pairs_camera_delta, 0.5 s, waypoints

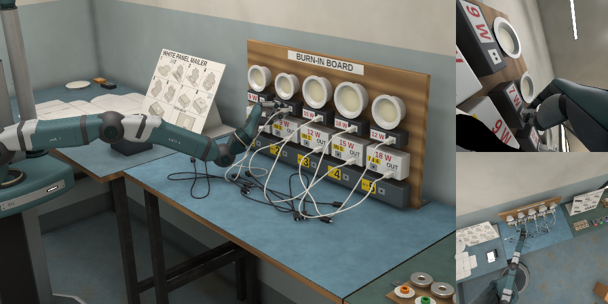R 176 -130 1893, 98 -15 10, -10 -92 -39, 0, tips 14 38 124, 16 58 126, 7 45 63. Base. Camera 802, -5 -92 -38

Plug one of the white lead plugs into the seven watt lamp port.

position x=+7 y=+2 z=+11 rotation rx=-0.4 ry=-0.8 rz=+0.7 thumb thumb_x=+6 thumb_y=+30 thumb_z=-14 index index_x=+6 index_y=-33 index_z=-17 middle middle_x=+0 middle_y=+0 middle_z=+0
